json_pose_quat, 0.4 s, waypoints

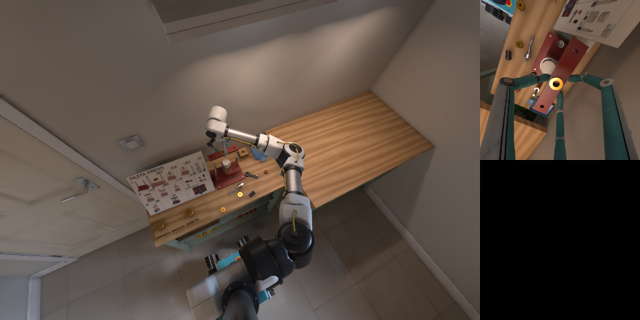R 618 -205 255, 0 0 -100, 100 -1 0, 40, tips 0 -30 199, 21 12 198, -21 13 199. Camera 40 -37 1212, 44 -21 -87, -44 -90 0
{"arm": {"position": [0.618, -0.205, 0.255], "rotation": [0.001, -0.712, -0.702, 0.000], "gripper": 0.040, "thumb": [0.000, -0.030, 0.199], "index": [0.021, 0.012, 0.198], "middle": [-0.021, 0.013, 0.199]}}

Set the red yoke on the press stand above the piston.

{"arm": {"position": [0.605, -0.206, 0.257], "rotation": [0.003, -0.712, -0.702, 0.001], "gripper": 0.025, "thumb": [0.000, -0.021, 0.197], "index": [0.020, 0.006, 0.197], "middle": [-0.020, 0.007, 0.198]}}
